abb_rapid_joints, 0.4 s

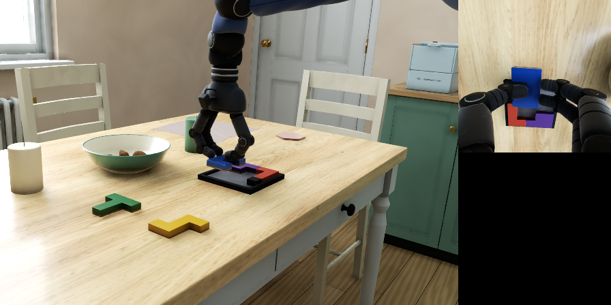R joints 115 13 -115 87 -73 25 149, 828 19 73, 0 0 -100, 97 23 0, 18, tips 0 -23 160, 15 18 160, -15 18 160. Torso joints 466. Base. Camera 56 684 371, 72 -64 -27, -65 -75 5
MoveAbsJ [115.2,13.1,-114.5,86.9,-72.9,25.4,149.1], vmax, fine, tool0;
g_MoveTo 17.9;
Set_thumb [0.0,-22.8,159.8];
Set_index [15.2,17.5,160.4];
Set_middle [-15.2,17.6,160.2];
Set_torso [465.5];
Set_base [0.0,0.0,0.0];

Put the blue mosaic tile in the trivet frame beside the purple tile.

MoveAbsJ [113.9,13.1,-118.5,79.0,-72.1,26.6,141.2], vmax, fine, tool0;
g_MoveTo 3.4;
Set_thumb [0.0,-11.8,153.9];
Set_index [15.2,9.0,156.2];
Set_middle [-15.2,9.1,156.1];
